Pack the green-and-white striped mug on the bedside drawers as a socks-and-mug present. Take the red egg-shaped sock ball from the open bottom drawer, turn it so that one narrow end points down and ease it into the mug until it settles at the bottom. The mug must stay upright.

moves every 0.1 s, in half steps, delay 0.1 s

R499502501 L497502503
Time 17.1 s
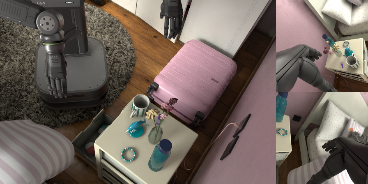C557 R454685374500600500516500401081t513490603i518589604m503590605r489590602l476588586e377629416 L537660422500600500485500599081t513510603i518411604m503410605r489410602l476412586e551642514

Lm500501500
Li498500500m500516499r500509501l500502501
Li497500500m500537488r500536496l502520506
R497500503 Li496500500m501548468r502554473l505545497
Li497500500m502537463r502546457l506552474
Li498500500m502517472r502522461l504535460
Lr501504479
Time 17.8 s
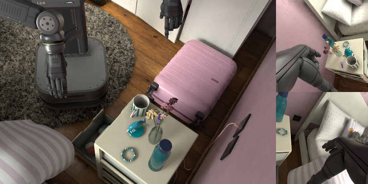C557 R454685374500600500516500401081t513490603i518589604m503590605r489590602l476588586e377629416 L537660422500600500485500599062t513510603i514411604m505461573r491466571l481464575e551641514

Lm500502494l500501486
Lm500500496r500500498l501500498
L496502501499500501500r500500497l500499498
L483508496496500514500r500499497l500499498
L458518484491498535500r500500498e505510493
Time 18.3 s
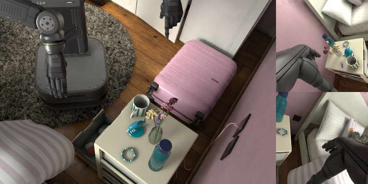C557 R454685374500600500516500401081t513490603i518589604m503590605r489590602l476588586e377629416 L537660422500600500485500599061t513511603i513411604m505463563r492467558l482468552e551642514

L429526470487496563500r500500499e511526488
L399526457484490595500e514538482
L372514445487484628500e520560474
L357492440493476663500e521578467
L360466435506466694500e522598459
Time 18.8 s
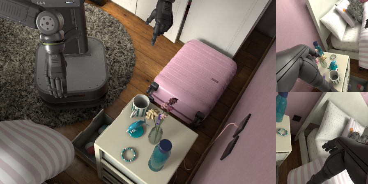C557 R454685374500600500516500401081t513490603i518589604m503590605r489590602l476588586e377629416 L522663415457590492481500598061t513511603i513411604m505463563r492466556l482467550e554648512

L386442428524460724500
L430434417547454746500
L482454403573454763500e502632439
L528504388597454774500
L550582379619458775500
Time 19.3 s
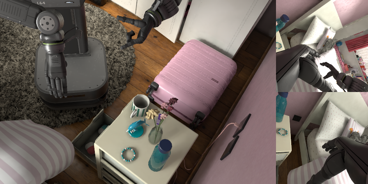C557 R454685374500600500516500401081t513490603i518589604m503590605r489590602l476588586e377629416 L500649399407474474489453588061t513511603i513411604m505463563r492466556l482467550e557669503

L541670382639460770500
L499748406654464760500e456624427
L439800447666466743500e447610427
L377814504673466718500e443594428
L331790558676468689500e443576431
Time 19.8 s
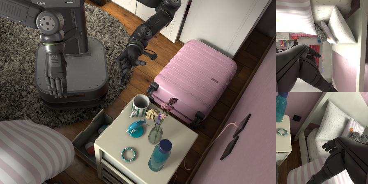C557 R454685374500600500516500401081t513490603i518589604m503590605r489590602l476588586e377629416 L509677376525461412580457542061t513511603i513411604m505463563r492466556l482467550e550697489

L309740602669472654500e447560432
R499502501 L314682631657476620500e452544438
L336628638639480588500e459532443
L367584631616486562500e466522453
L403550607589490541500e474514462
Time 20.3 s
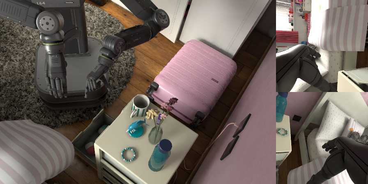C557 R454685374500600500516500401081t513490603i518589604m503590605r489590602l476588586e377629416 L477727393518583447589510545061t513511603i513411604m505463563r492466556l482467550e539710479

L437528576561494526500
L464512544536498513500
hold
L494502508
hold
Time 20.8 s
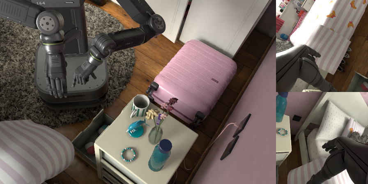C557 R454685374500600500516500401081t513490603i518589604m503590605r489590602l476588586e377629416 L463734409502599486585506552061t513511603i513411604m505463563r492466556l482467550e536713474

L499502501
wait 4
L499502501
hold
hold
L499504501
R499508501 L499508501
R499516501e499510501 L499516501e500510494
R499526501e500520503 L499526501e499522493
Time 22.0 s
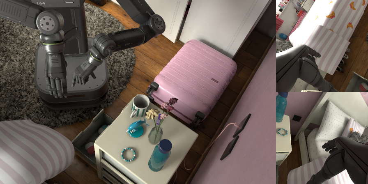C557 R454685374500600500516500401081t513490603i518589604m503590605r489590602l476588586e377629416 L463735410502599487585505552061t513511603i513411604m505463563r492466556l482467550e535713474

R499536501e498532504 L499536501e500534492
R499544501e498542504 L499546501e500542492
R497554503e499550501 L500556500e502550493
R497564503e499556501 L500566500e500556494
R499574501e500562500 L500574500e499560499
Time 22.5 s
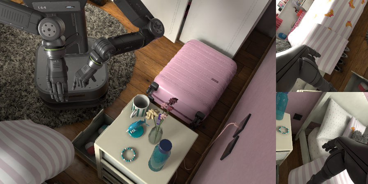C557 R454692374500600500516500401081t513490603i518589604m503590605r489590602l476588586e377636416 L463742410502599487585505552061t513511603i513411604m505463563r492466556l482467550e535720474

R499574501e500560500 L499572501e500560497
R499568501e500558500 L499566501e499558496
R499562501e499556501 L499562501e500554494
R499560501e499554501 L499560501e500554494
R499558501e500552503 L499558501e502552493
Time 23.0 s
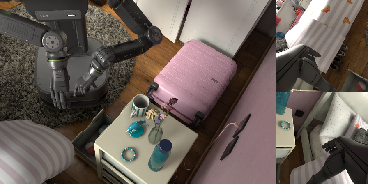C557 R454706374500600500516500401081t513490603i518589604m503590605r489590602l476588586e377651416 L463756410502599487585505552061t513511603i513411604m505463563r492466556l482467550e535734475

R499558501e500552503 L497560500e500554492
R499556501e500552503 L497558500e500554492
R499560501e499554501 L500560500e500554494
R499558501e499554501 L500558500e500554494
R499558501e499552501 L500558500e500552494
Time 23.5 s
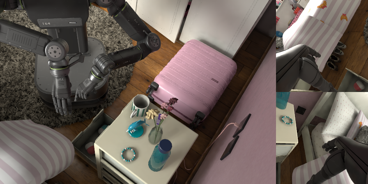C557 R454716374500600500516500401081t513490603i518589604m503590605r489590602l476588586e378660416 L463766410502599487585505552061t513511603i513411604m505463563r492466556l482467550e535743475

R499556501e500550503 L499556501e500552494
R499556501e500550503 L499556501e502550493
R499556501e500550503 L499556501e502552493
R499558501e500554503 L499558501e502552493
R499558501e500554503 L500558500e502554493
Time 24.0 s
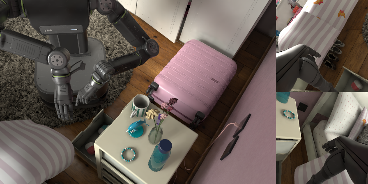C557 R454727374500600500516500401081t513490603i518589604m503590605r489590602l476588586e378671416 L463777410502599487585505552061t513511603i513411604m505463563r492466556l482467550e535754475

R499560501e499556501 L500560500e500556494
R499558501e499554501 L500558500e500554494
R499560501e499552501 L499560501e500554494
R499560501e500552503 L499560501e500552494
R499556501e500550503 L499556501e502552493
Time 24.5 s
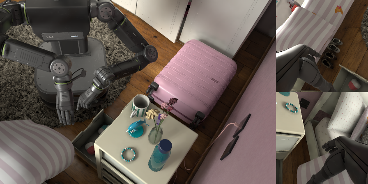C557 R454738374500600500516500401081t513490603i518589604m503590605r489590602l476588586e377682416 L463788410502599487585505552061t513511603i513411604m505463563r492466556l482467550e535765475

R499558501e500552503 L500558500e500552494
R499556501e500552503 L500556500e502552493
R499558501e500554503 L500558500e500554494
R499560501e499554501 L499560501e500554494
R499556501e500552503 L499558501e500552494
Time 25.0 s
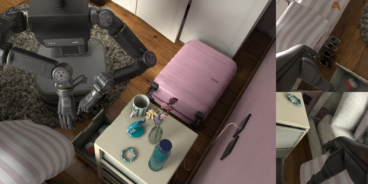C557 R454749374500600500516500401081t513490603i518589604m503590605r489590602l476588586e378693416 L463799410502599487585505552061t513511603i513411604m505463563r492466556l482467550e535776475

R499558501e500552503 L499558501e500552494
R499556501e500550503 L500556500e502552493
R499552501e498550504 L500552500e500552492
R499546501e498548504 L500546500e502550487
R499536501e498538504 L499536501e501538489
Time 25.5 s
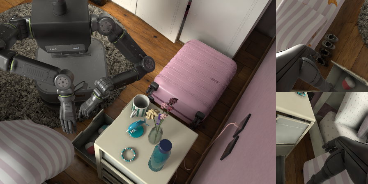C557 R454760374500600500516500401081t513490603i518589604m503590605r489590602l476588586e377704416 L463810410502599487585505552061t513511603i513411604m505463563r492466556l482467550e535787475

R499526501e498524504 L499526501e502526490
hold
hold
hold
L500504500
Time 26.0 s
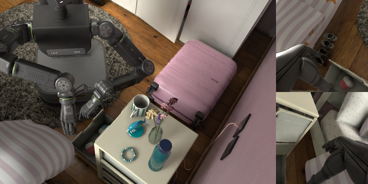C557 R454765374500600500516500401081t513490603i518589604m503590605r489590602l476588586e377709416 L463814410502599487585505552061t513511603i513411604m505463563r492466556l482467550e535793474

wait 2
L500522492499498501500t500497501i500503501
L504542483500496503500t500491501i500509501
L507570469500494506500t500489501i500511501
L509590459501494507500t500493501i500506501m500500499
L512608454501492510500t500482501i500516501m500500498r500500498l500500498
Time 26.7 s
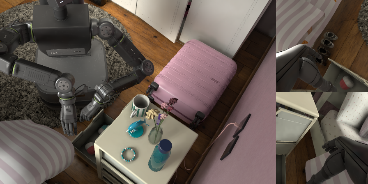C557 R454765374500600500516500401081t513490603i518589604m503590605r489590602l476588586e377709416 L463819407501599487584506553049t513503605i513420605m505463563r492466556l482467550e535794475

L514620450501492510500t500498500i500502500m500501500r500500499l501500500
L514626447501490510500t500490500i500511500m500500499l500500499
L515628446500490508500t500506499i500494499m500500501r500500501l500500501
L513628445498490510500
L514626447498490510500
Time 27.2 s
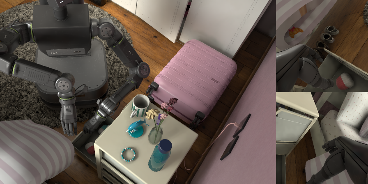C557 R454765374500600500516500401081t513490603i518589604m503590605r489590602l476588586e377709416 L465841398494599489581511558033t513492605i513430606m505463562r492467555l482467550e529801476

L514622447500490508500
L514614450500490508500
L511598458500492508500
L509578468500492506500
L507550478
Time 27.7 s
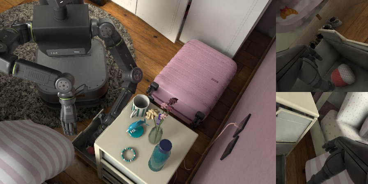C557 R454765374500600500516500401081t513490603i518589604m503590605r489590602l476588586e377709416 L468864388488599489577516562042t513498605i513424605m505463562r492467556l482467550e519806471

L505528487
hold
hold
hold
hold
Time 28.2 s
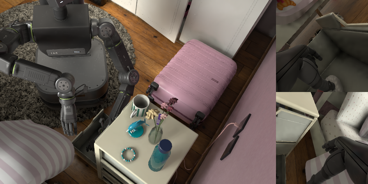C557 R454765374500600500516500401081t513490603i518589604m503590605r489590602l476588586e377709416 L468870385487599489575517564042t513498605i513424605m505463562r492467556l482467550e515807469

hold
hold
L500502497
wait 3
L507504493499500493500
L515506489498498486500
L525508483498494474500
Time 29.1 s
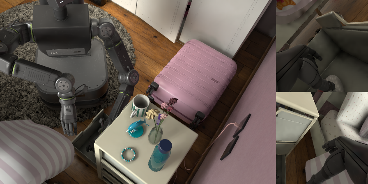C557 R454765374500600500516500401081t513490603i518589604m503590605r489590602l476588586e377709416 L469870385490599488575515564042t513498605i513424605m505463562r492467556l482467550e515807468

L532510476499492466500
L537514472499490460500
L540520469498490459500
L535532473498492464500
L529542479499494472500
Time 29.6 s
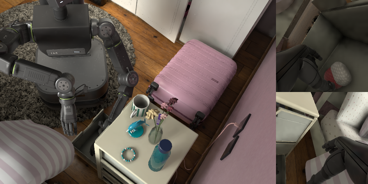C557 R454765374500600500516500401081t513490603i518589604m503590605r489590602l476588586e377709416 L476873380512599488573500568042t513498605i513424605m505463562r492467556l482467550e514806465

L519546485498496483500
L513544491
L507540496
L506536497
L503526497499500499500
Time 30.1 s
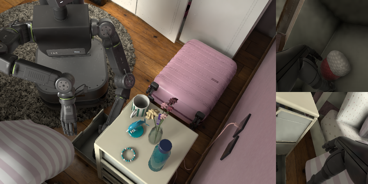C557 R454765374500600500516500401081t513490603i518589604m503590605r489590602l476588586e377709416 L480881378521597488571493570042t513498605i513424605m505463562r492467556l482467550e509807462

hold
hold
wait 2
Lt500498500i500503500
Lt500496500i500505500
Lt500496500i500505500
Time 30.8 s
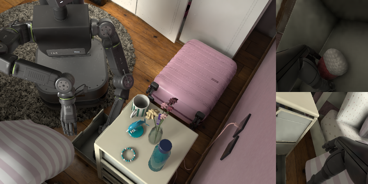C557 R454765374500600500516500401081t513490603i518589604m503590605r489590602l476588586e377709416 L480883378522597487571493570041t513498605i513425605m505463562r492467556l482467550e507807461

Lt500496500i500505500
Lt500497500i500505500
Lt500497500i500505500
Lt500497500i500505500
Lt500496500i500505500
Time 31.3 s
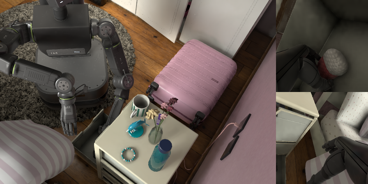C557 R454765374500600500516500401081t513490603i518589604m503590605r489590602l476588586e377709416 L480883378522597487571493570032t513492605i513433605m505463562r492467556l482467550e507807461

Lt500496500i500505500
Lt500496500i500505500
hold
Lt501488499i501511498m500500498r500500498l501500498
Lt501480497i502518496m500500497
Lt501478496i502520495r500500497
Lt501477495i502522494m500500497l501500498
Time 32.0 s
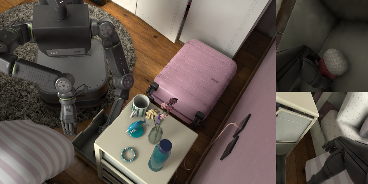C557 R454765374500600500516500401081t513490603i518589604m503590605r489590602l476588586e377709416 L480883378522597487571493570025t513488605i513438605m505463561r492467554l482467549e507807461

Lm500500497r500500498
Lr500500498l500500498
L500492500m500500497r500500498l500500498
L500478500
L500458503m500500498r500500498l500500498
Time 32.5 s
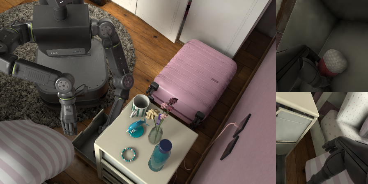C557 R454765374500600500516500401081t513490603i518589604m503590605r489590602l476588586e377709416 L480883378522597487571493570020t513485604i512441605m505463557r492467551l482467546e507807461

L500440506m500500498r500500498
L498424510
L498416515
L498420515t500482496m500499498r500499499l500499499
L498432515
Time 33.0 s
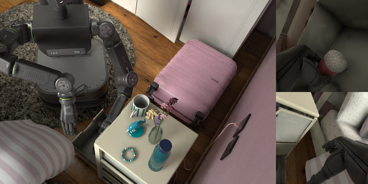C557 R454765374500600500516500401081t513490603i518589604m503590605r489590602l476588586e377709416 L480871379522597487571493570018t513483604i512442605m505463554r492467549l482467544e514806465

L499454511
hold
Li503518494r499499499l500499499
hold
hold
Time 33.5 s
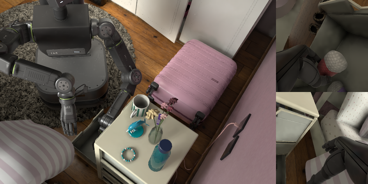C557 R454765374500600500516500401081t513490603i518589604m503590605r489590602l476588586e377709416 L479862381522597487571493570018t512483604i512442605m505462552r492466548l482466543e519804467

hold
L496478501497502500500r500499499
L493450504494504500500
L491416508490506498500
L490392509487508498500
L489374512486510496500
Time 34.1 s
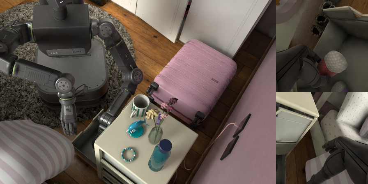C557 R454765374500600500516500401081t513490603i518589604m503590605r489590602l476588586e377709416 L479856382522596484572495569018t512483604i512443604m505462552r491464547l482465543e521803468

L488364514483510496500
L491358517482512495500
L496356517480512496500
L503356521478514496500
L507358523478516496500
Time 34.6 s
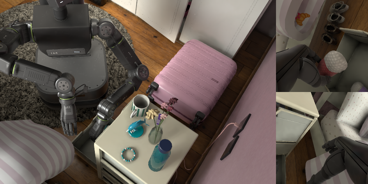C557 R454765374500600500516500401081t513490603i518589604m503590605r489590602l476588586e377709416 L477827384523593470577501563018t512483604i512443604m505462552r491464547l482465543e531796470

L516358526475516496500
L520358528473518494500
L525360531472518496500
L528362531471518494500
L531362531471518494500
